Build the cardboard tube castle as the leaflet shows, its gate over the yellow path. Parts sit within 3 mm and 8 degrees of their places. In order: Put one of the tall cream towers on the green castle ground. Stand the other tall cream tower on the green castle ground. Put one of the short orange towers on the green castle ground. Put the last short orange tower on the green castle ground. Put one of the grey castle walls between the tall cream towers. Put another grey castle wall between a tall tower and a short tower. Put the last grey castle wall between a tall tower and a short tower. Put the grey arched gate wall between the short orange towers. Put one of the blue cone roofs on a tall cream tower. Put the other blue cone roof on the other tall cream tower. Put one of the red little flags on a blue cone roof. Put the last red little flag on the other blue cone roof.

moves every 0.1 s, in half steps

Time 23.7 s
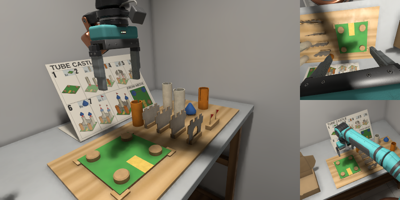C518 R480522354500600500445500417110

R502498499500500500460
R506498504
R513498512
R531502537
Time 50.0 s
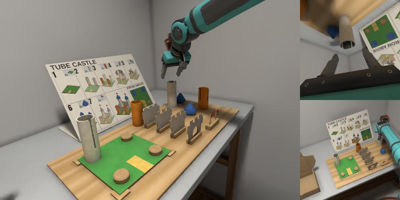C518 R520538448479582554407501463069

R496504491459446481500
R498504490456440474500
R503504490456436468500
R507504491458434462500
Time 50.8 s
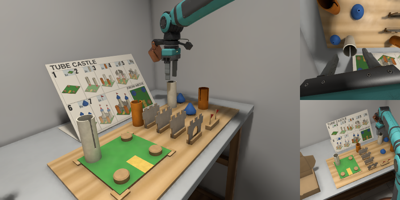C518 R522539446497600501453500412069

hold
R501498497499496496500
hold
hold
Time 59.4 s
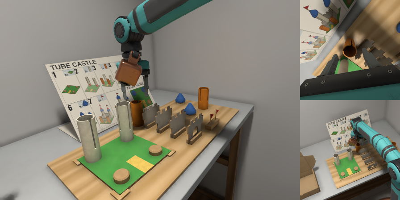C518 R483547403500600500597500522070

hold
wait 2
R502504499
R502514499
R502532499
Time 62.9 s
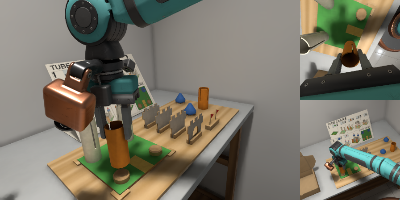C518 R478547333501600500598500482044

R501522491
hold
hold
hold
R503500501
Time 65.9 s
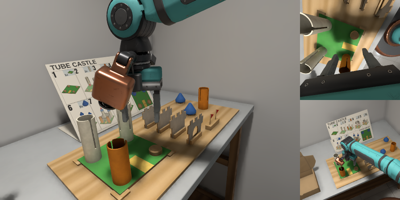C518 R493545351499600499599500484070

R595498622502494499500
R593498623502494499500
R593498623502494499500
R593500623502494499500
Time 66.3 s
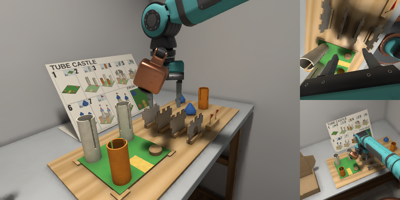C518 R507545370499600499599501488070

R595502622
R596502624503494497500
R596502624503494497500
R593502623503494497500
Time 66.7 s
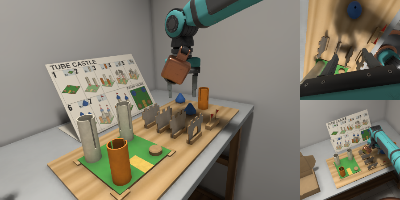C518 R524546393499600499600500491070

R593502623502494499500
R593500623502494499500
R593500623502494499500
R593500621
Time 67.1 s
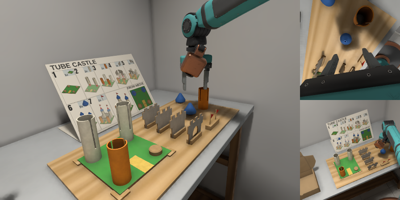C518 R543546418499600499600501495070

R585502611501496497500
R575502596501496497500
R551502568
R532500539502498499500
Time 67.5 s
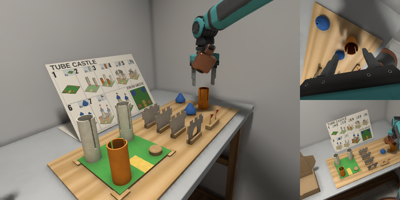C518 R555547433499600499600501497070

hold
R506496504
hold
hold
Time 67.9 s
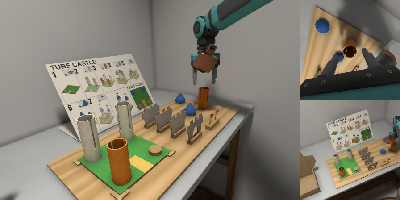C518 R557547435500600500600500498070

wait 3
R499498496
R498498494
hold
hold
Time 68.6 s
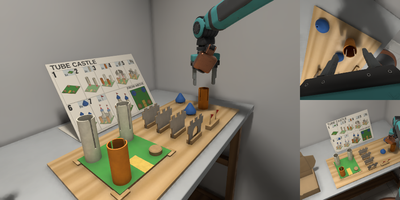C518 R556547435500600500600500498070

hold
R499504498
R499514498
R501530497
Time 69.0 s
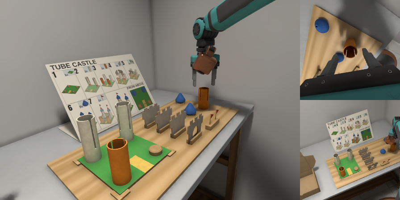C518 R556548435500600500600500498070

R501544497
R501548497
R499544498
R501528497
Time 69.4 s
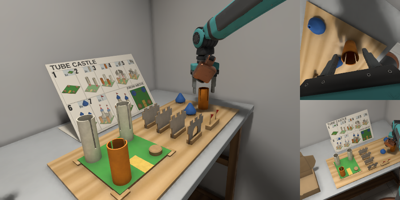C518 R556557435500600500600500498070

R501514497502500499472
hold
hold
hold
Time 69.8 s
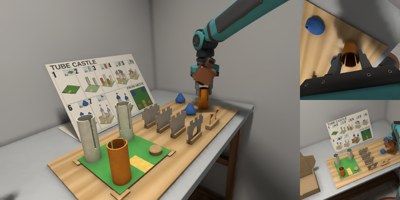C518 R556559435500600500600500498044

R499496498
R499486496
R495470491500504500500
R482436470500514500500
R464408445500524500500
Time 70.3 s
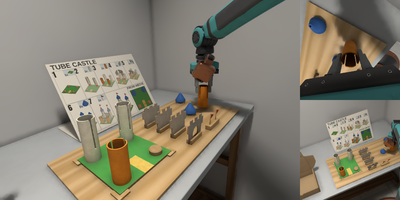C518 R555554433500600500600500495044

R445390416500536500500
R430388398500546500500
R423408388500552500500
R420432385498554501500
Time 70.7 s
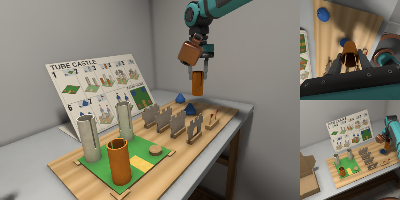C518 R543535417501600501595500469044

R420460385499554503500
R419482383499556503500
R419494383501556502500
R419498383498554501500
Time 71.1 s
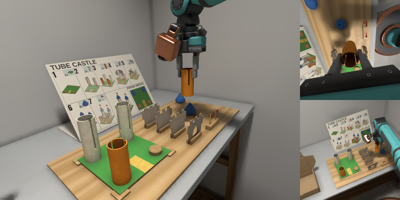C518 R530530399500600500581500441044

R420500385498554501500
R420504385499554503500
R420518385499554503500
R420534385499554503500
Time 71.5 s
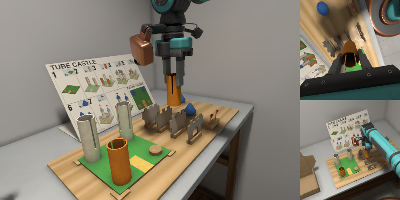C518 R514531376500600501553500415044

R423556388498552501500
R429572396498548501500
R446582420498538501500
R465578447499526503500
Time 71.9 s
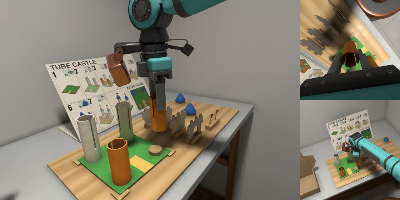C518 R502541359501600500528500404044

R483558472
R493536488
R499516496
R502506499500500500500
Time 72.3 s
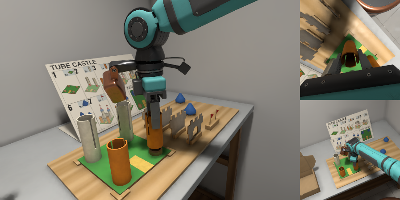C518 R498551354500600500520500402044

R502500499
hold
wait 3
R503498501
hold
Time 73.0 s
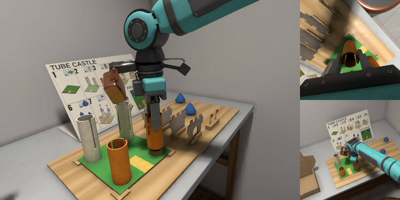C518 R498551354500600500520500402044

hold
hold
R502500499
R502504499
R501512497
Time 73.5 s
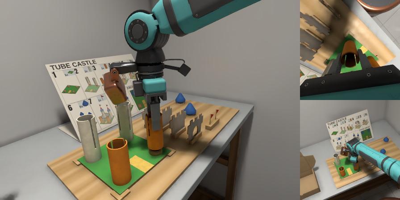C518 R499552354500600500520500402044

R501518497
R502522499
R502522499
R502516499
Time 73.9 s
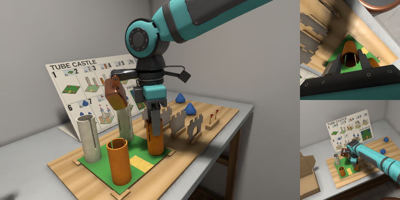C518 R499556354500600500520500402044

R502510499
hold
hold
hold
R502498499500500500516
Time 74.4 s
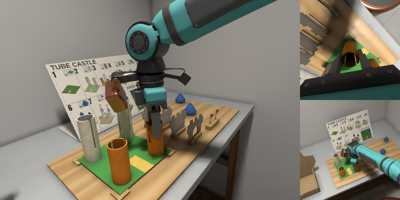C518 R499557354500600500520500402044

hold
hold
hold
R502490499
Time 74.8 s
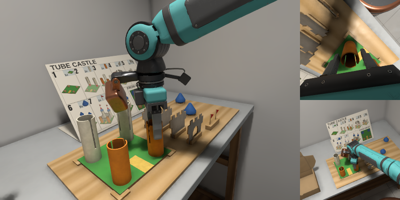C518 R499557354500600500520500402060

R502478499
R502452499
R500422500
R500408513500494500466
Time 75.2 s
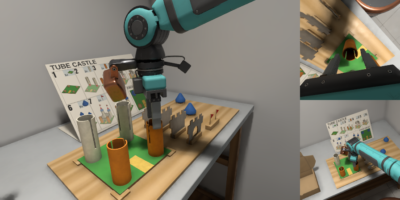C518 R499548354500600500520500402059

R501418536500486500500
R499448571500472500500
R496482608500458500500
R493514635500446500500
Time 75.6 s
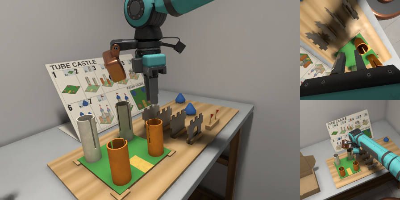C518 R498539368500600500539500408026

R494538648500440500500
R494550643502442499500
R498554629502446499500
R498546601502458499500
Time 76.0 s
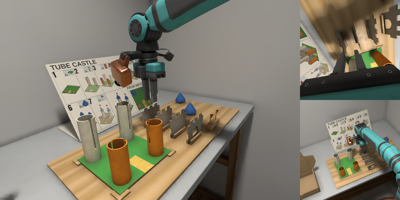C518 R497548394500600499569499427026

R499532565502474499500
R499514532503486501500
R502504510
hold
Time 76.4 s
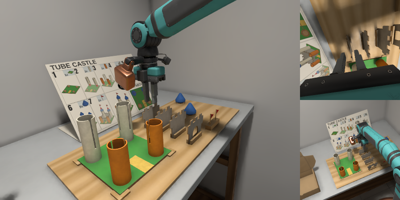C518 R497552400500600500575500434026

hold
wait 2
R500504500
R500510500
R500524500
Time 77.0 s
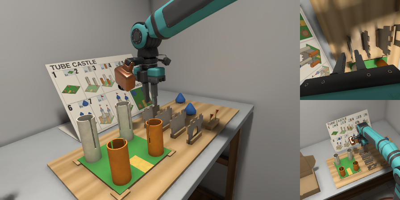C518 R497553400500600500575500434026

R501536497
R501540497
R501534497
R502522499
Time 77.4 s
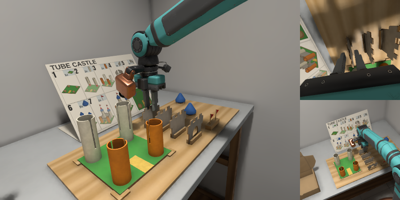C518 R497559400500600500575500434026

R502512499500500500474
hold
hold
hold
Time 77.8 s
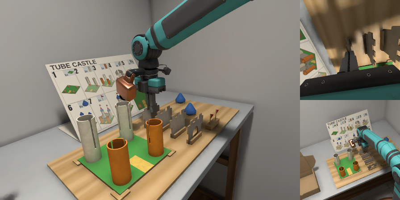C518 R497561400500600500575500434002

R501496497
R501484497
R501466497
R502434499
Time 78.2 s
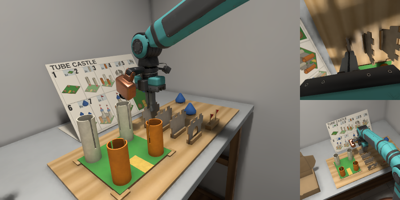C518 R497560400500600500575500434002

R500404500
R499382498
R495374491
R479378472
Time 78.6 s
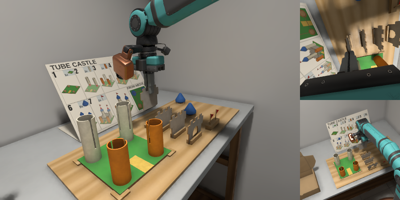C518 R496543400500600500575500434002

R459388447
R433416418
R414446398
R406474386
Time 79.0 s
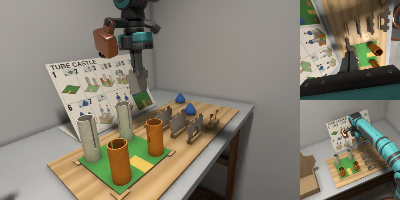C518 R486524388500600501575500434002

R405490384
R412502392
R422510407
R446518435
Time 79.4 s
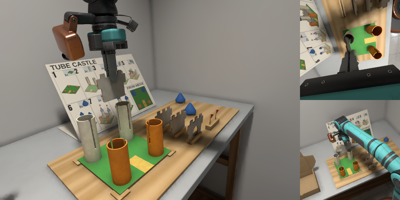C518 R471523370500600501575500434002

R468522461
R489518483
hold
hold
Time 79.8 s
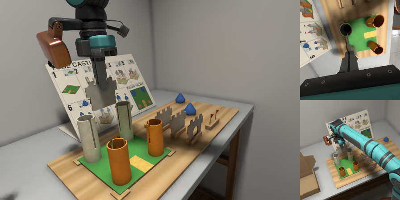C518 R465526363500600500575500434002

hold
R502506499
R503516501
R503536501
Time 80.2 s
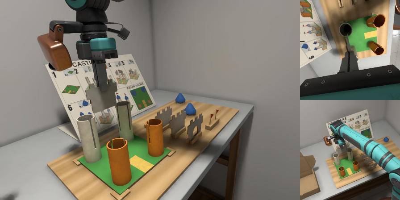C518 R465528363500600500575500434002

R503556501
R502570499
R502578499
R502580499
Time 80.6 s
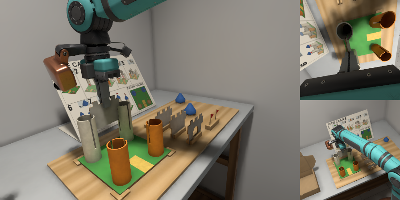C518 R465542363500600500575500434002

R502578499
R502574499
R502566499
R502552499
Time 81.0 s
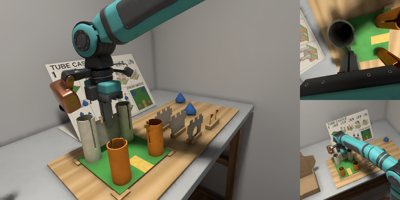C518 R465554363500600500575500434002

R502538499
R502522499
R502512499
hold
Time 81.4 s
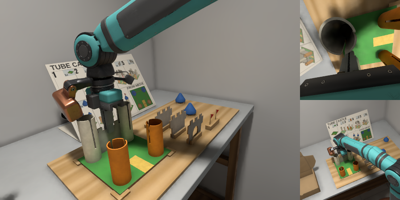C518 R465560363500600500575500434002

hold
R502498499500500500510
R502498499500500500505
R502496499500500500513
R502486499
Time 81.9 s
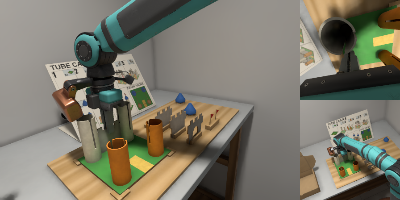C518 R465560363500600500575500434007

R502468499
R503434501
R508404503500500500510
R525388514
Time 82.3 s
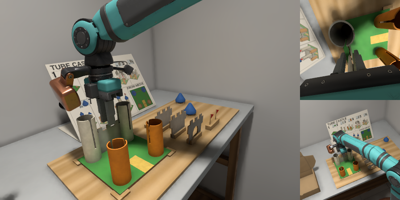C518 R465550364500600500575500434026

R547394527
R575424545
R598460561
R612500569
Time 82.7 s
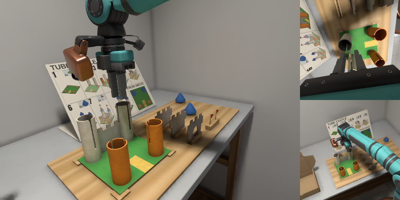C518 R477535371500600500575500434026

R617528573
R617550571
R613560568
R595562558
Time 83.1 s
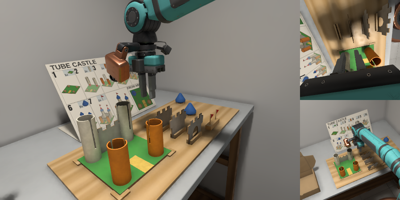C518 R498542384499600500575500434026

R575558545
R547542527
R522526513
R508512503
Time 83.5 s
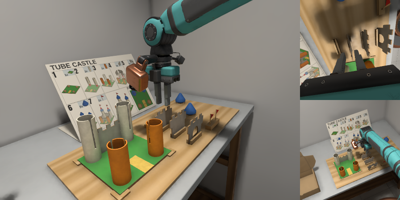C518 R508551390500600500575500434026

hold
hold
hold
R501502497
R499510498
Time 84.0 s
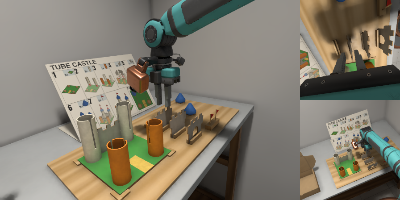C518 R508552390500600500575500434026

R499524498
R502536499
R502540499
R502534499
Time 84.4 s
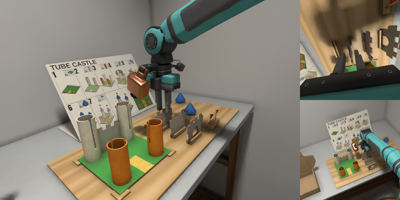C518 R508558390500600500575500434026

R501522497
R501512497500500500474
hold
hold
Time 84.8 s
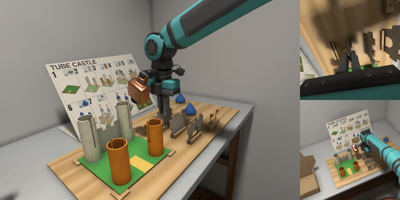C518 R508561390500600500575500434010

hold
R502496499
R502486499
R502472499
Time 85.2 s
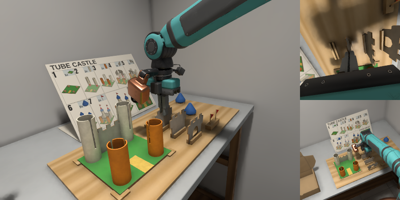C518 R508560390500600500575500434002

R499442496500498500500
R494414489500492500500
R479394472500476500500
R462390450500458500500
